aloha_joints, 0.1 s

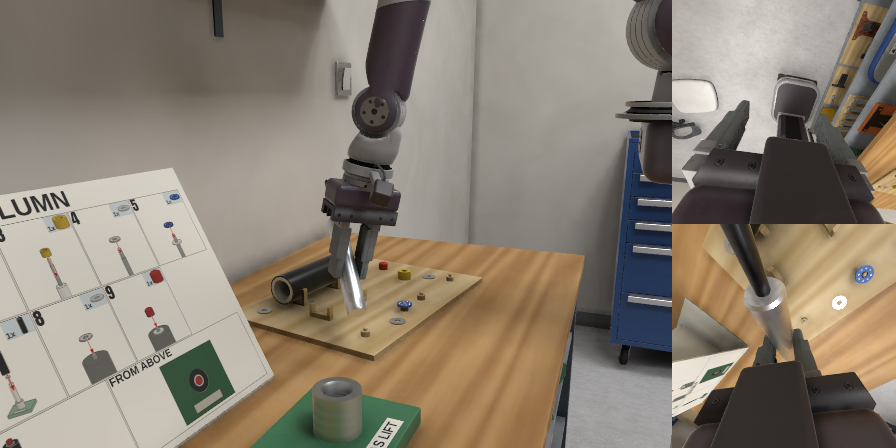R joints 74 43 20 104 5 1 54, 170 -580 114, 6 -19 -98, -72 67 -17, 27. L joints -5 18 21 115 0 26 6, 382 157 231, 0 0 -100, 0 -100 0, 94. Torso joints 808. Base. Camera 879 -250 356, -88 -43 -22, -44 90 -2
[-0.095, 0.307, 0.373, 2.015, -0.002, 0.449, 0.097, 1.00, 1.300, 0.744, 0.349, 1.821, 0.089, 0.022, 0.939, 0.29, 0.808, 0.000, 0.000, 0.000]

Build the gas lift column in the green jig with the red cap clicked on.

[-0.094, 0.307, 0.373, 2.015, 0.000, 0.448, 0.094, 1.00, 1.254, 0.692, 0.401, 1.874, -0.044, -0.100, 0.966, 0.18, 0.808, 0.000, 0.000, 0.000]
